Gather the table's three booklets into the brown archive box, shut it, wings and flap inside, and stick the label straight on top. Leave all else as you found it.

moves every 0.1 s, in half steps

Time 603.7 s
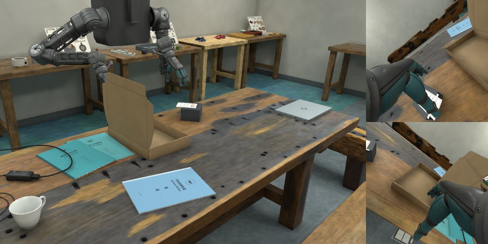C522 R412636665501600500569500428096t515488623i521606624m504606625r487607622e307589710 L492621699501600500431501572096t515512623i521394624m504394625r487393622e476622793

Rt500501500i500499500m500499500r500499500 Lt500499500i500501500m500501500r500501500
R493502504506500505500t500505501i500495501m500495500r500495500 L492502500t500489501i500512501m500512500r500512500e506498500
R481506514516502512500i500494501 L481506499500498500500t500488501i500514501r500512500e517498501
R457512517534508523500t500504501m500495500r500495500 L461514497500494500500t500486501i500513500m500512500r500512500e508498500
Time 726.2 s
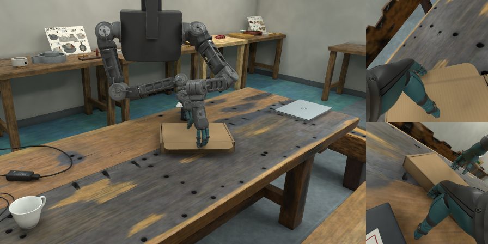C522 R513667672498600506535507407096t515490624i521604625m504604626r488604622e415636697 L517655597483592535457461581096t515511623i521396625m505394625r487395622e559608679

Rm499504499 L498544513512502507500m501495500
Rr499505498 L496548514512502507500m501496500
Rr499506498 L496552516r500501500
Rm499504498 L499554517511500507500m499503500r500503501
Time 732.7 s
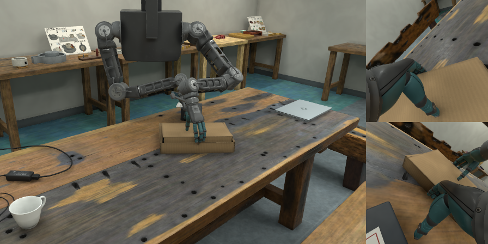C522 R512668672498600506535507407096t515490624i521604625m504604625r487605622e414636697 L515656605496600508457491590096t514510623i521396625m504396625r488394621e568612693

Lt510497500r497523503
hold
Lt511497501r497524502
hold
Lt511498501
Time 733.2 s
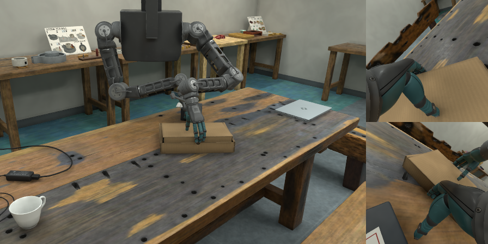C522 R512668672498600506535507407096t515490624i521604625m504604625r487605622e414636697 L515656605496600508457491590096t515510623i521396625m505397625r488394621e568612693

Rm500507498 Lt510497501m500499500
Lr496524502
hold
Rr499508497 Lt509497500
Lt508497500r497525503
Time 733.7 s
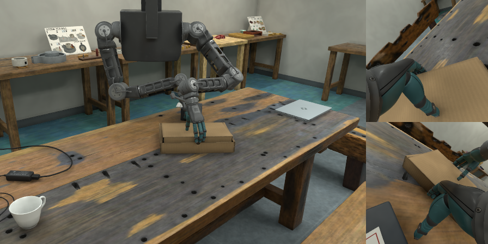C522 R512668672498600506535507407096t515490624i521604625m504604625r487605622e414636697 L515656605496600508458491590096t514509623i521396625m505396625r487394621e568612693

hold
Lt505497501
Lt503497500
hold
Lt504497501
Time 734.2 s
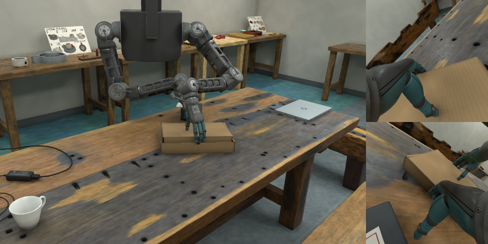C522 R512668672498600506535507407096t515490624i521604625m504604625r488605622e414636697 L515656605496600508457491590096t513510622i521396625m505396625r487394621e568612693

Lt504497501r498526502
Lt507497501
Rr499509497 Lt506496501r498526502
hold
hold
hold
Lr498527502
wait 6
Lr499527502
hold
hold
Lr498528502
hold
Lt505496501
Rm500508498
hold
hold
L498518513496494493500
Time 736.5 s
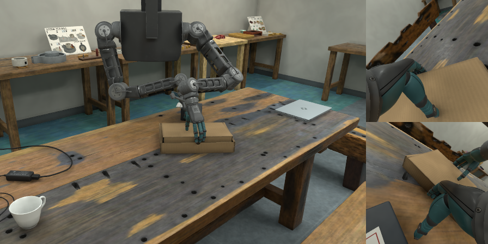C522 R512668672498600506535507407096t515490624i521604625m504605625r488605622e414636697 L515656605496600508457491590096t514510622i521396625m505396625r487395621e568612693

L498520509493494492500
L499520504489494491500
Rm499507498 L499522502484494488500
Rr498508498 L499522504479494486500r499524500
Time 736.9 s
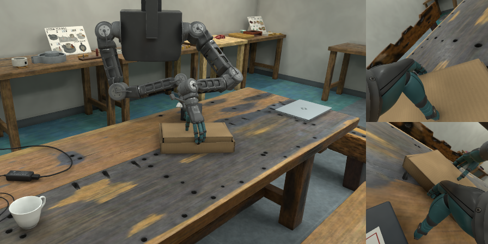C522 R512668672498600506535507407096t515490624i521604625m504605625r488605622e414636697 L515657604497600504457495590096t512515621i521396625m505396625r487399623e567612692

L499522504474494483500r499522500
Rm500506498 L500520506471494481500r499521500
L498520507471494481500r499519500
Rm500503499r500503498 L499512502479496486500r501491500
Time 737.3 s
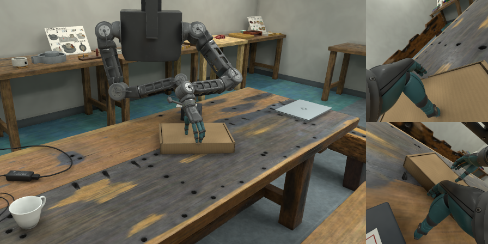C522 R512668672498600507535507407096t515490624i521604625m504608624r486609621e414636697 L515658603505599489456512589096t516511622i521396625m505396625r486419623e567614695

Rm500502500 L501518502486498490500t503496501r502482499
Rm500501500r500501499 Lr502482498
Lr501487498
Rm500499500r500501499
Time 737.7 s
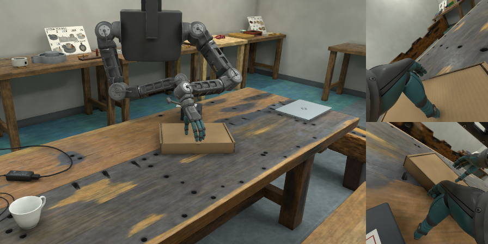C522 R512668672498600507535507407096t515490624i521604625m504608625r487607621e414636697 L515657603507599486456516588096t515512622i521396625m505396625r488399622e567614695

hold
Rm500499500r501501499 Lr500499500
Rr501502500
hold
Rm500499501
Rr500501500
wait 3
Rr500502499
hold
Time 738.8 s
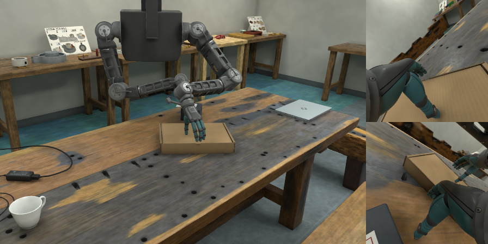C522 R512667671498600507535507407096t515489624i521604625m504605626r488604622e414636697 L515657603508599486456516588096t514512622i521396625m505396625r487395621e567614695

hold
Rr500502499
hold
hold
hold
hold
Rr500503499
hold
hold
hold
hold
hold
hold
hold
hold
hold
Rr499504499
hold
hold
hold
Rr500503499
hold
hold
hold
hold
hold
hold
hold
hold
hold
Rr500502499
hold
hold
hold
Rr500503500
hold
hold
hold
hold
Rr500502499
hold
hold
hold
hold
hold
Rr499502499
hold
hold
Rr500503499
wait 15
Rr499503498
hold
hold
Rr500504499
hold
Rr500504500
hold
Rr500504499
hold
hold
hold
hold
Rr500503499
hold
hold
hold
hold
hold
hold
hold
Rr499502499
hold
hold
hold
Rr500503500
hold
hold
hold
hold
Rr500502499
hold
hold
hold
Rr500502499
hold
hold
hold
hold
hold
hold
hold
hold
hold
hold
hold
Rr499503499
hold
hold
hold
Rr500503499
hold
hold
hold
hold
hold
hold
hold
hold
hold
hold
hold
R497492503e500500492 L503512503
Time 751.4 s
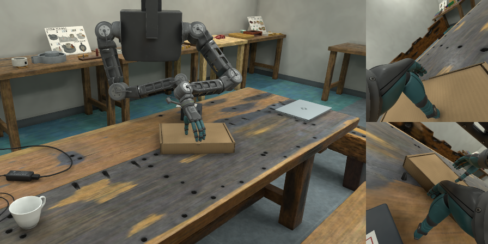C522 R512667671498600507535507407096t515489624i521604625m504605626r487605622e414636697 L515657603508599486456516588096t514512622i521396625m505396625r487395621e567614695

R498482507e499498484 L503500503
R495470512499500498500r500502499e498494473 L500480500496506495500
R493464517500502492500t500505501i500493501m500495500r500494500e488492468 L496462493502514493500
R481470514499506477500t500511501i500485501m500489500r500486501e456500473 L488458483517532493500t498501501
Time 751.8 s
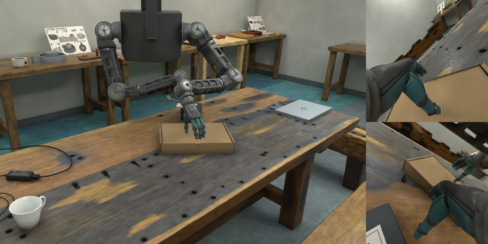C522 R511662673500600506535506407096t515491624i521602625m504604626r487606621e413635692 L515653603510599486460516590096t518507623i521396625m505396625r487395621e568613694

R467484510497510463500t500513500m500489499r500486501e421510495 L478466475527550492500t497503501
R448496509494512452500t500511500i500489500m500489500r500487500e384516516 L472474471531562493500
R438498515487514443500t500510500i500489500m500488500r500488500e361510532 L471480473533568492500
R429492521479510444500t500513500i500489500m500488500r500488500 L472484475530572495500
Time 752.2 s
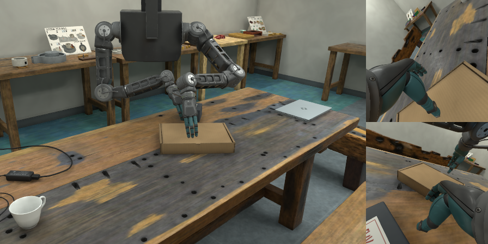C522 R504659675532595500527491404065t515506625i521584626m504588626r487587621e392637694 L511648598514599503500497600096t516510624i521396625m505396625r488395621e569606685

R425486529470506450500t500512500i500489500m500488500r500488500 L472484475527576498500
R428478539461500462500t500510500i500488500m500488500r500488500 L474486477523576499500
R435472547456494472500t500509500i500494500m500488500r500488500e403474523 L477486478521576502500
R440466552451486482500t500509500i500494500m500495500r500495500 L477488480518578503500
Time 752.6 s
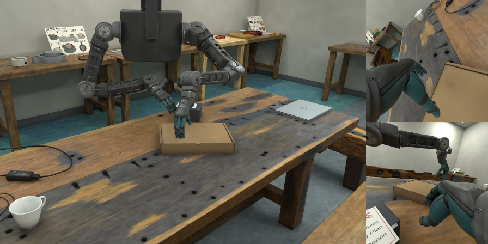C522 R490654682557579478520460410037t515520625i521571626m504572626r487572621e367633700 L505645594519597512551480584096t515510624i521396625m505396625r488395621e566599677

R443464553445482490500t500503500m500495500r500496500 L477488480514578506500
R447460554441476497500t500504500 L478490484509578508500
R452458556440474502500t500506498i500495499m500496499 L479492487507578510500
R457458553439474504500t500501500i500499500m500499500e451464477 L483492486503576511500
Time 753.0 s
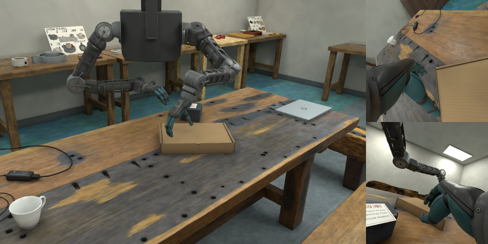C522 R479645692565564459530428437026t515526624i521566625m504567625r487568621e353626700 L501642590521598508588478542096t515510624i521396625m505396625r488395621e559596670

R465462548444474507500t499500500i500501500 L483492486502572514500
R475470535454480506500 L489494491500556513500
R485480526468486505500 L492496494498538509500
R494492514484492503500 L499498498499518504500
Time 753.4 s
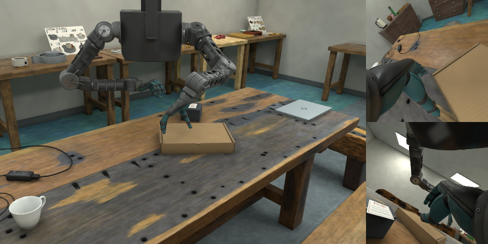C522 R473638699569551449540414468026t514526624i521567625m504567626r487568621e347621697 L498641588514599501599486503096t515510624i521396625m505396625r488395621e553594665

R497498505t501500500 L500500500
hold
R500500500
hold
hold
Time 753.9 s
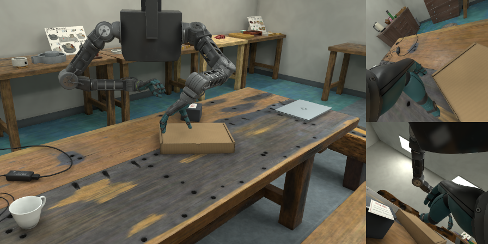C522 R473638700570550449541414470026t515526624i521567625m504567626r487568621e346620696 L498641588514599501599486501096t515510624i521396625m505396625r488395621e552594664

B500499504
B500499514
B500500530
B500501546
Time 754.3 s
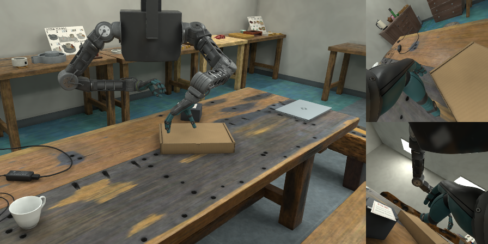C522 R474638701572551453543414473026t515526624i521567625m504567626r487568621e347620692 L505641590514599502599486507096t515510624i521396625m505396625r488395621e555594668

B500500558
B500500567
B500500573
B500500575
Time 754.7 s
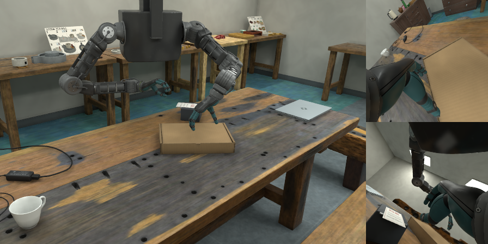C522 R480638705580550468547414481026t515526624i521567625m504567626r487568621e357620673 L532641603513599504596486526096t515510624i521396625m505396625r488395621e565594687

B500500573
B500500566
B500500556
B500500543
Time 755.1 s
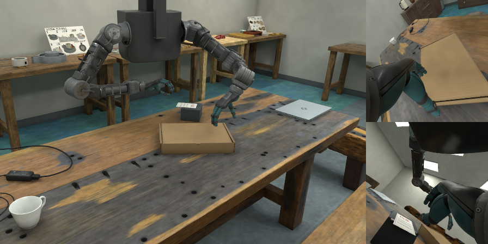C522 R485638710585550483549414490026t515526624i521567625m504567626r487568621e370620655 L555641619512599507589486543096t515510624i521396625m505396625r488395621e572594709

B500500528
B500500512
hold
hold
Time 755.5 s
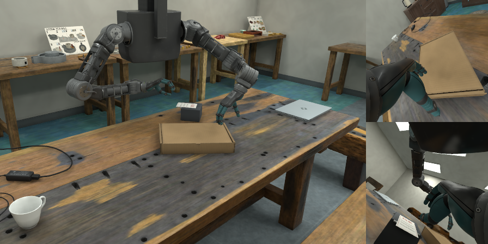C522 R486638711585551486550414492026t515526624i521567625m504567626r487568621e374620650 L558641622512599507588486546096t515510624i521396625m505396625r488395621e573594715

hold
hold
R500510500
R501524502
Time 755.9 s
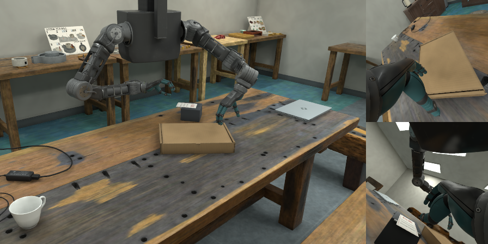C522 R486639711585550486550414492026t515526624i521567625m504567626r487568621e374620650 L558641622512599507588486546096t515510624i521396625m505396625r488395621e573594715

R503546503
R505560503
R509564502499498498500
R516558499t500505500i500495500m500495500r500495500
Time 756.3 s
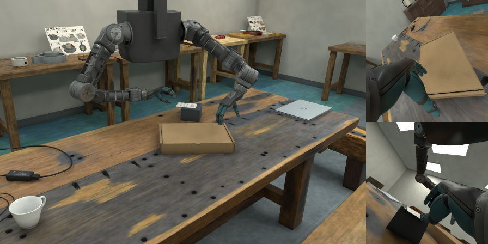C522 R487651711586550487549413492026t515527624i521567626m504567626r487568621e377623652 L558641622512599507588486546096t515510624i521396625m505396625r488395621e573594715

R528544496
R536528495t500505500i500494500m500495500r500495500
R538514495t500502499i500498499m500499499
R536506495t500506498i500496499m500497499
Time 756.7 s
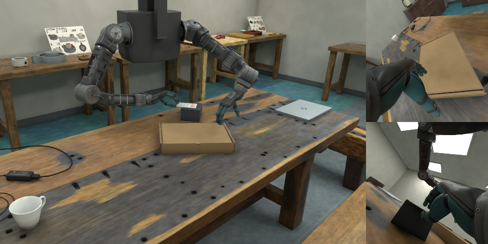C522 R495656710586550487549413492014t516532624i521561625m504562625r487562621e383626653 L558641622512599507588486546096t515510624i521396625m505396625r488395621e573594715

R526502496t500501500i500498500m500499500
R518500497t500505499i500496499m500498500
Rt501509497i500494498m500497499
Rt500498501i500502500m500501500
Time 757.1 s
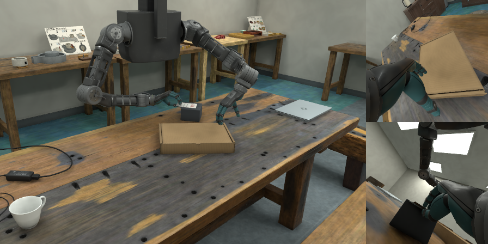C522 R498656710586550487549413492003t516540622i521556624m504559624r487562621e385627654 L558641622512599507588486546096t515510624i521396625m505396625r488395621e573594715

Rt499495502
Rt499497503m500497501r500495500
Rt499497501i500503501
Rm500495500r500495500
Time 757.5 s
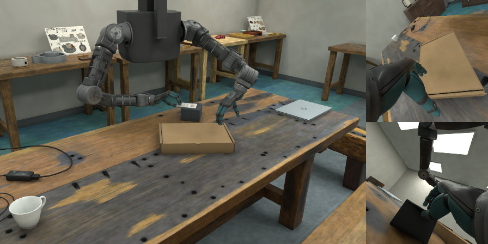C522 R498656710586550487549413492010t516534625i521561625m504557626r487557622e385627654 L558641622512599507588486546096t515510624i521396625m505396625r488395621e573594715

Rm500495500r500495500
Rm500495500r500495500
Rt500504499i500498499m500500499r500498500
Rt501510498i500495499m500500499r500499500
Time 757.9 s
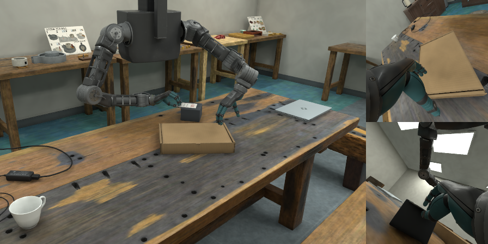C522 R498656710586550487549413493008t515535624i521561625m504553625r487553622e385627654 L558641622512599507588486546096t515510624i521396625m505396625r488395621e573594715

Rt501510498m500500499
Rt500507498i500496499m500498499
Rt500506498i500497499m500496499r500498499
Rt500507497i500497499m500495498
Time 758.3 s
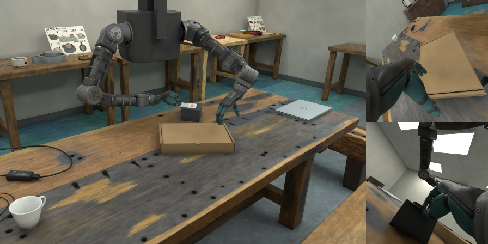C522 R498656710586550487549413493000t515540623i521556624m504554625r487553622e385627653 L558641622512599507588486546096t515510624i521396625m505396625r488395621e573594715

Rt501508497r501497499
Rt501509497i500497499
Rt501509497m501494498
hold
R500498500t501509497
R498490501m500494497
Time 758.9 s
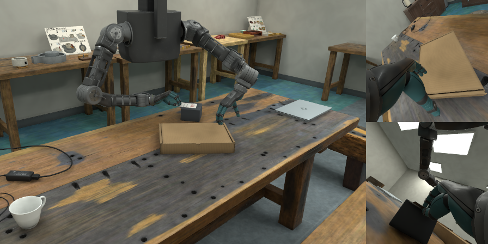C522 R498656710586550487549413493000t516541623i521554623m504553625r488552622e385627653 L558641622512599507588486546096t515510624i521396625m505396625r488395621e573594715

R494476502
R490458501
R487444500500502500500i499496499e484488490
R487434500499504498500
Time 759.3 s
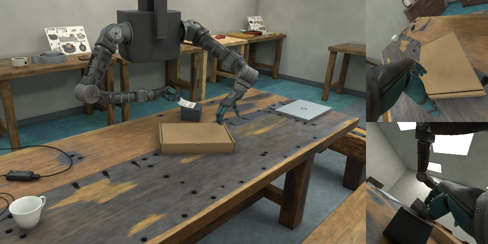C522 R496648710586550486549413492000t516542623i521555624m504552624r488550621e382625652 L558641622512599507588486546096t515510624i521396625m505396625r488395621e573594715

R499430498500512492500
R518434490501526481500i500495498
R540444480500544471500
R559456467498562465500
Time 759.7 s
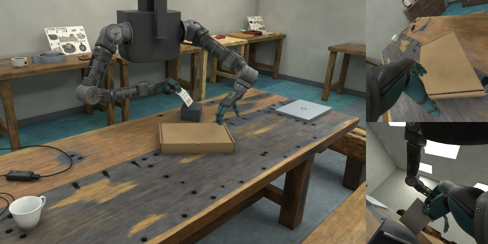C522 R499635707587540471537408485000t516542623i521555624m504551624r488550621e385629659 L558641622512599507588486546096t515510624i521396625m505396625r488395621e573594715

R568466454498574465500
R570474441498580473500
R569480423499580484500
R567484402503578495500e609516578
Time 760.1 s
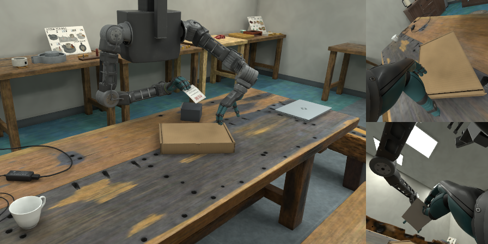C522 R512628693565523428507403475000t516542623i521555624m504551624r488550621e405639680 L558641622512599507588486546096t515510624i521396625m505396625r488395621e573594715

R558492386506572505500e602504553
R548498375510562512500
R535506368513550515500e566492503
R523510363515538516500e550490466
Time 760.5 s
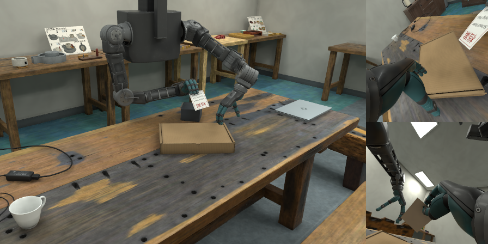C522 R521628668525531408499405468000t516542623i521555624m504551624r488550621e423639687 L558641622512599507588486546096t515510624i521396625m505396625r488395621e573594715

R512516361515526514500e530490447
R502522361514516512500e507492446
R493532368516508510500t499507498i500495498m500496499
R487540374517502507500
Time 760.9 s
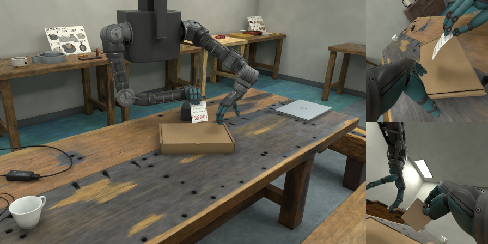C522 R521633639509542410502409458000t516542623i521555624m504552624r488550621e426637677 L558641622512599507588486546096t515510624i521396625m505396625r488395621e573594715

R486538393514500504500
R489528424511498503500
R494518458
R497508484
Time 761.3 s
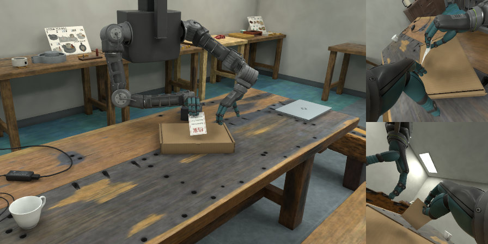C522 R519639622508550414504413451000t516542623i521554624m503551625r488550621e422637671 L558641622512599507588486546096t515510624i521396625m505396625r488395621e573594715

R499502496
Rt500508497i499494498m501495497
hold
R499504502
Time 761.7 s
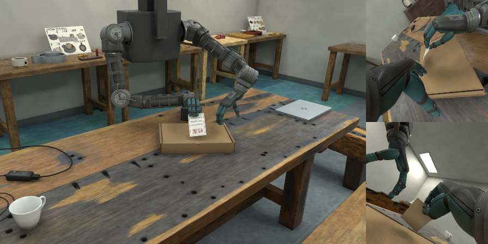C522 R519639622508550414505413451000t516542623i521554624m504551625r488550621e422637671 L558641622512599507588486546096t515510624i521396625m505396625r488395621e573594715

R500510506502498499500
R497520511
R496532516500498500500
R495542518
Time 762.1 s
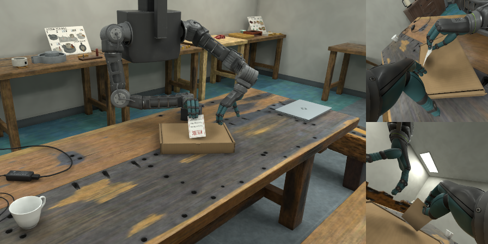C522 R518643624509550414505413450000t516542623i520554624m504551625r488550621e421637672 L558641622512599507588486546096t515510624i521396625m505396625r488395621e573594715

R496542520500498500500
R498540520
R497538518
R498532515
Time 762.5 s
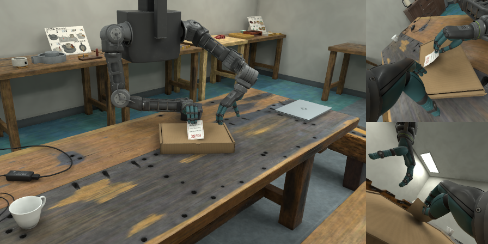C522 R518652628510550414505413450000t516542623i520554624m504551625r488550621e421638675 L558641622512599507588486546096t515510624i521396625m505396625r488395621e573594715

R499522511
R500512506
hold
hold
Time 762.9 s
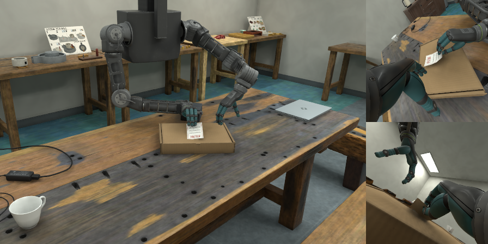C522 R517655629510550414505413450000t516542623i520554624m504551625r488550621e421638676 L558641622512599507588486546096t515510624i521396625m505396625r488395621e573594715

hold
R500498500502498501500
R501498502506496505500
R501496502513494509500
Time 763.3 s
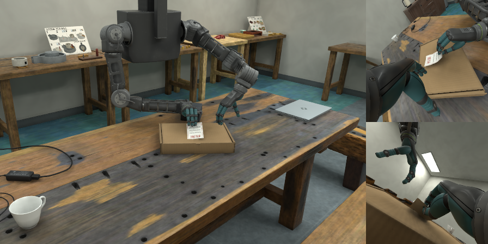C522 R518655630510552415507414449000t516542623i520554624m504551625r488550621e420638676 L558641622512599507588486546096t515510624i521396625m505396625r488395621e573594715

R501494504517492514500t499508497i500493497m500496498
R502494506519490515500
R500494506519490513500e484500494
R499494504516494510500
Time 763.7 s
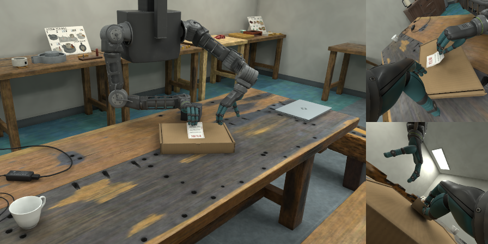C522 R518654631510563423519423439000t515542623i521554624m504551625r488550621e417639676 L558641622512599507588486546096t515510624i521396625m505396625r488395621e573594715

R501496502511496507500
hold
hold
L487506500
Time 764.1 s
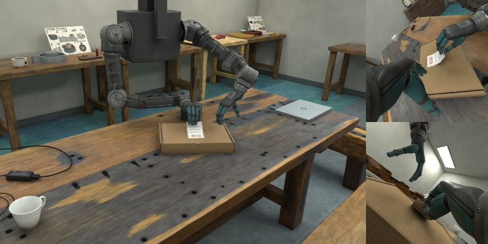C522 R518654631509567426522427436000t515542623i521554624m504551625r488550621e416638676 L558641622512599507588486546096t515510624i521396625m505396625r488395621e573594715

L470512497
L446522495
L429528492
L419532493
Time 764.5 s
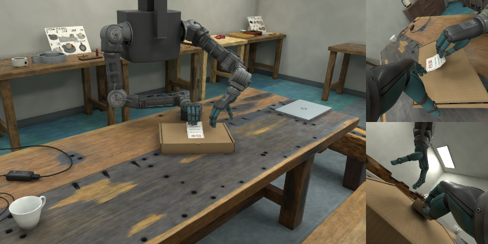C522 R518654631509567426522427436000t515542623i521554624m504551625r488550621e416638676 L549645621512599507588486546096t515510624i521396625m505396625r488395621e570597714

L419536493499500498500
L431538494
L448540495
L468532497498500501500
